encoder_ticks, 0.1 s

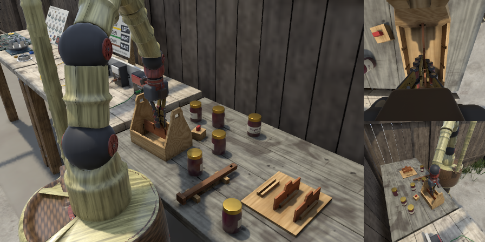R joints -56 16 29 98 -1 37 123, 333 445 103, 1 0 -100, -92 -40 0, 5. Torso joints 265. Camera 14 -703 767, 30 82 -49, 93 -37 -5
1411,2232,2379,3161,2041,2465,3448,5,265

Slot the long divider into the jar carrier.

1411,2247,2390,3157,2040,2441,3448,0,265
